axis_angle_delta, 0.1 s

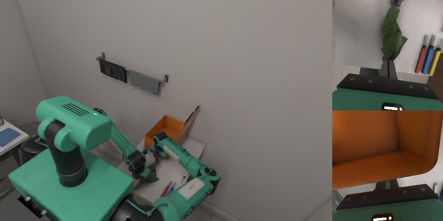R 593 -18 18, 0 0 -100, -5 -100 0, 12. L 399 -23 76, 21 -3 -98, 1 -100 3, 2. Base. Camera -135 -372 1063, 72 34 -61, 49 -86 10

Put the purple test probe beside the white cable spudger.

right position: 0.1 -0.6 0.0; rotation: -0.11 -0.23 -0.97 1.7; gripper: 0.8
left position: -0.1 0.0 0.0; rotation: 0.30 0.95 0.04 0.4; gripper: 0.3
base: 0.0 0.0 0.0
